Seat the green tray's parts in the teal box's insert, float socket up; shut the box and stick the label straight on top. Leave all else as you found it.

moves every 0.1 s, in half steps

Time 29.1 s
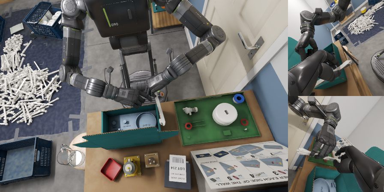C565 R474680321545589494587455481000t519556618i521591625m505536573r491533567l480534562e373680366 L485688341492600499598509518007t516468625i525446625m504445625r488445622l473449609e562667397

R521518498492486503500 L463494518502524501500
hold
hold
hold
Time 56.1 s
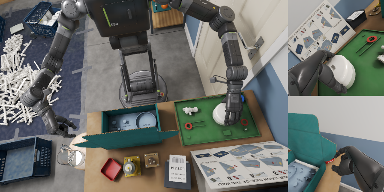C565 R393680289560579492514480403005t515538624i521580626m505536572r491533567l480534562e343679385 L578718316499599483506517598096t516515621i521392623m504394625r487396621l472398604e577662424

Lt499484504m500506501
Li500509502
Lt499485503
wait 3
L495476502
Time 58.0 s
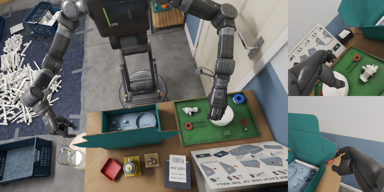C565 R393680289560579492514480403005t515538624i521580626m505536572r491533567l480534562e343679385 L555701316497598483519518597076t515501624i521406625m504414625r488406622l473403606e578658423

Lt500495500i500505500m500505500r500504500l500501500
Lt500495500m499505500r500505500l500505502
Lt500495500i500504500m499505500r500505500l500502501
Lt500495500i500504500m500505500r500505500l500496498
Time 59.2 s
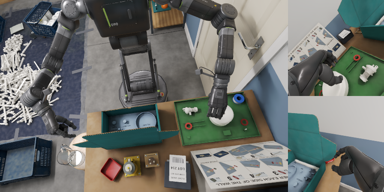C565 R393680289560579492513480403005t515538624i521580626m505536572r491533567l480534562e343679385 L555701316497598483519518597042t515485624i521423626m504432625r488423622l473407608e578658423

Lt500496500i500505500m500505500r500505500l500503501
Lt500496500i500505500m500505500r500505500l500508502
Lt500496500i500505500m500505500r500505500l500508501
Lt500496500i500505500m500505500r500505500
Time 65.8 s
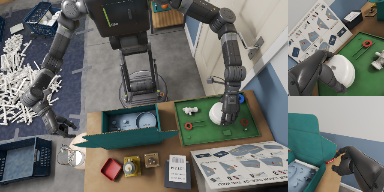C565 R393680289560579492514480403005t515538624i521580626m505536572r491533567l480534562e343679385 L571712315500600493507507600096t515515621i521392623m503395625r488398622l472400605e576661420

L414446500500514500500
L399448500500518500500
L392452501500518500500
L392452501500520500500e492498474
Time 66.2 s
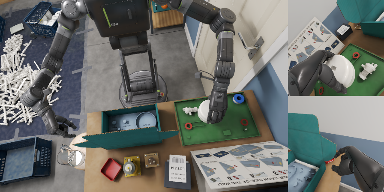C565 R393680289560579492513480403005t515538624i521580626m505536572r491533567l480534562e343679385 L552702315500600493518507598096t514516621i522392623m504395625r488398622l472400605e576660418

L392452501499518502500e489498466
L392452501499518502500
L390458500500520500500
L391460498500520500500
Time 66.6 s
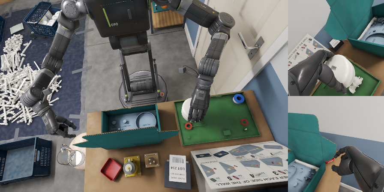C565 R393680289560579492514480403005t515538624i521580626m505536572r491533567l480534562e343680385 L530693315499600493531507595096t515517621i522392623m504395625r488398622l472400605e573661410

L390468496502520501500
L388476495502520501500
L387484492499520502500
L385490491499520502500i498511504r501504501
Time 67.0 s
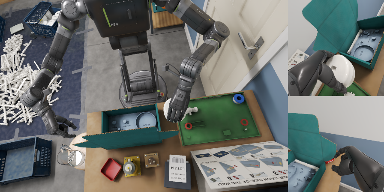C565 R393680289560579492513480403005t515538624i521580626m505536572r491533567l480534562e343680385 L508688313497600494544507590096t515516621i522392623m504395625r488398622l472400605e565663398

L386494490500518500500
L384498489500520500500
L387498488497520501500
L395506489497518501500
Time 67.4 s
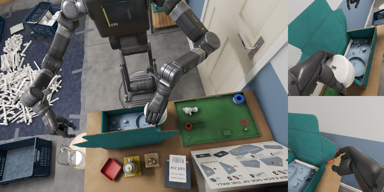C565 R393680289560579492513480403005t515538624i521580626m505536572r491533567l480534562e343680386 L484688311496600494556507583096t515516621i521391623m504394625r488398622l472400605e552666386

L420530492500514500500e451510467
L449558496500510500500
L478576499
L494582504t499484503i498512504
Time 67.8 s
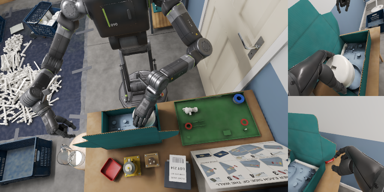C565 R392680289560579492513480403005t515538624i521580626m505536572r491533567l480534562e343680386 L472698309496600495562506578096t515516621i521391623m504394625r488398622l472400605e545670383

L503572503
L504558502
L502534501t498487503m501509501
hold
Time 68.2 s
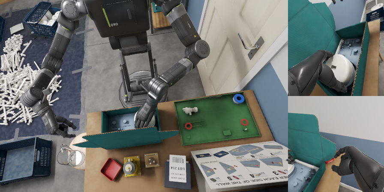C565 R393680289560579492513480403005t515538624i521580626m505536572r491533567l480534562e343680386 L472711309496600494562507579096t516514622i521390623m504393625r488397622l472400605e544675386

hold
Lt497487503i499514505
hold
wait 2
L505498502
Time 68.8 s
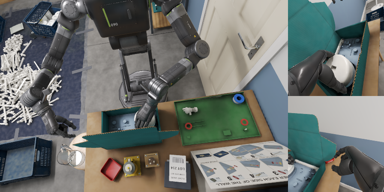C565 R392680289560579492513480403005t515538624i521580626m505536572r491533567l480534562e343680386 L472711309496600494561507579096t515516621i521392623m504394625r488397622l472400605e544675386

hold
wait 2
Lt497486503m501508501
L501502503
L498506504
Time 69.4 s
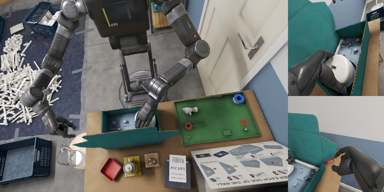C565 R392680289560579492513480403005t515538624i521580626m505536572r491533567l480534562e343680386 L472711309496600494561507579096t515516622i521392623m504394625r488397622l472400605e544675386

L498508505
L500508504
L500508504
L501510503
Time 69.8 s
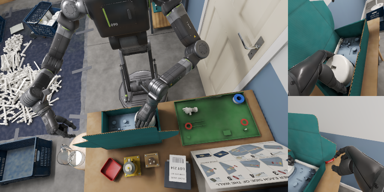C565 R392680289560579492513480403005t515538624i521580626m505536572r491533567l480534562e343680386 L472713310496600494561507579096t514516622i521391623m504394625r488397622l472400605e544676387

L501508503
L502508501
L501508503
L501510503
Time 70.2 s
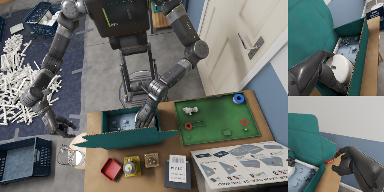C565 R392680289560579492513480403005t515538624i521580626m505536572r491533567l480534562e343680386 L472715310496600494561507579096t515516622i521391623m504394625r488397622l472400605e543677387

L501510503
L504510502
hold
hold
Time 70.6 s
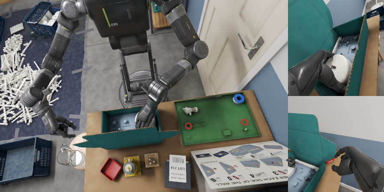C565 R392680289560579492513480403005t515538624i521580626m505536572r491533567l480534562e343680386 L472717310496600494561507579096t514515622i521391623m504394625r488397622l472400605e543678388

hold
L501502503t499494501i499507502m501504500r500503501
Lt500501500i500501500m500501500r500501500
Li500499500m500499500r500499500l500499500
Lt500502500i500498499m500498499r500498500l500498499
Li500497498r500497500
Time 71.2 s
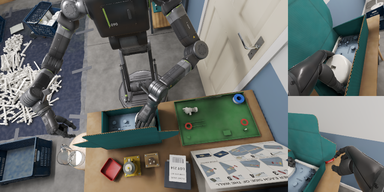C565 R392680289560579492513480403005t515538624i521580626m505536572r491533567l480534562e343680386 L472717310496600494561507579096t514519620i521389622m504392625r488395622l472400605e543678388

Lt500501500i500497498m500497498r500497500l500497498
Lt500506496i500493495m500492495r500492496l500491494
Lt501506495i500495496m500492495r500492496
Lt501503496i500498499m500495497l500491494
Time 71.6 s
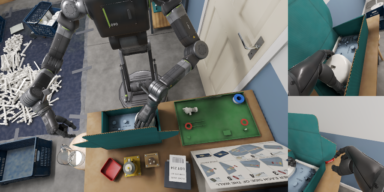C565 R393680289560579492513480403005t515538624i521580626m505536572r491533567l480534562e343680386 L472717310496600494561507579096t515524618i521384618m504385620r488388619l472394601e543678388

Lt501499498i500502501m500501500r500497498l499494496
Lt503498501
Lt500497502i500502501
hold
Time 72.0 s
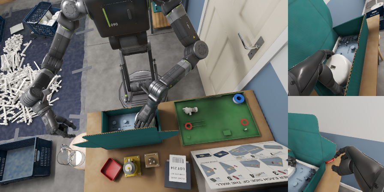C565 R392680289560579492513480403005t515538624i521580626m505536572r491533567l480534562e343680386 L472717310496600494561507579096t517522618i521386619m504386620r488385617l472388597e543678388

Lt501498501
Lt499499500
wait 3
L501486503
L501464503
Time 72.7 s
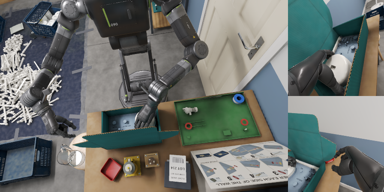C565 R392680289560579492513480403005t515538624i521580626m505536572r491533567l480534562e343680386 L472717310496600494561507579096t515520618i521386619m504386620r488385617l471388597e543678388

L502436501
L504414502
L504424502
L501456503
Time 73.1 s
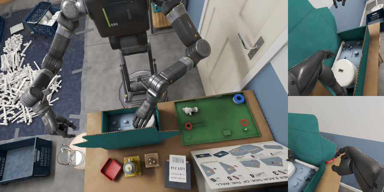C565 R392680289560579492513480403005t515538624i521580626m505536572r491533567l480534562e343680386 L472703310496600494561507579096t515520618i521386619m504386620r488385617l471388597e545673385

hold
L501498503
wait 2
Lt500500501i499501501m500507501r500502501
Lt500497503i497504503m500535498r499519503l501508505
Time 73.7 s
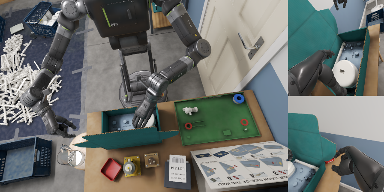C565 R392680289560579492513480403005t515538624i521580626m505536572r491533567l480534562e343680386 L472702310496600494561507579096t515520618i521386620m504387621r488385617l471388597e545672384

Lt500494504i495507504m501558481r500558491l503536510
Lt500492504i495508503m502559458r502568465l507566492
Lr503552449l507563461
Lt500497501m501513473r502520459l503536456
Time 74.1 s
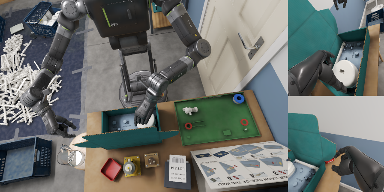C565 R392680289560579492513480403005t515538624i521580626m505536572r491533567l480534562e343680386 L472702310496600494561507579074t515513623i516394624m505453586r489456587l477453592e545672384

Ll502508471
Lm500501494
Lr500500498l501500498
Lr500500498l501500498
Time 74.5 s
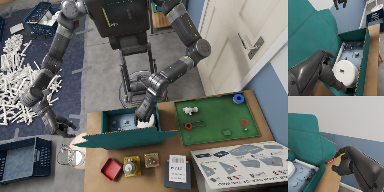C565 R392680289560579492513480403005t515538624i521580626m505536572r491533567l480534562e343680386 L472702310496600494561507579072t515512623i515395623m506456574r490460567l479461562e545672384

L521498498500502500500t500490502i500512502l500500497
L560498494503506499500t500484502i499517499
L595498490503508499500t500484498i499517495
L611498489503508499500t500489494i500513487
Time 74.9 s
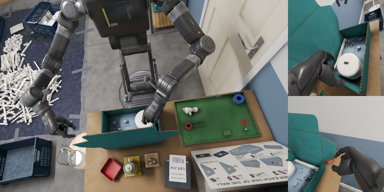C565 R392680289560579492513480403005t515538624i521580626m505536572r491533567l480534562e343680386 L484702308497600496565506576046t515496624i515413621m506456574r490460566l478461560e550670387

L611500489503508499500t500490488i501511485
L607506487503510497500t501490485i501504493
L602514489502510496500t500495491i501503495
L597526489502508496500t500497494i500500499e525486518
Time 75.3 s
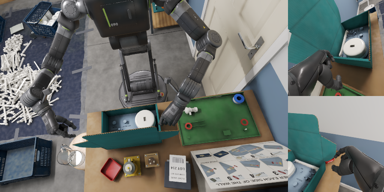C565 R393680289560579492513480403005t515538624i521580626m505536572r491533567l480534562e343680386 L506704306498600497570503572032t516486609i516421609m506456574r490460566l478461560e557667392

L595538490503508499500t499498501i500503499l501500499
L591548489503508499500t500499499i500500499l501500500
L588558490503508497500t500497499i500502499
L581564491502506496500t501494498i501505499m501500498r500499498l500499498
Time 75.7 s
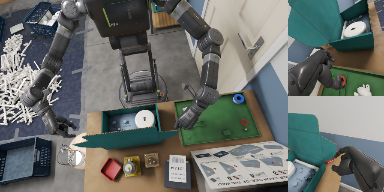C565 R393680289560579492513480403005t515538624i521580626m505536572r491533567l480534562e343679386 L524715303499600500573501568029t515484608i516423608m506456574r490460566l479461560e559667393

L567568493501506498500t501500498i500499499m501500500r500499500l500499500
L542566495m500500501r500500501l500500501
L521556498l500501501
L508530502i500499500
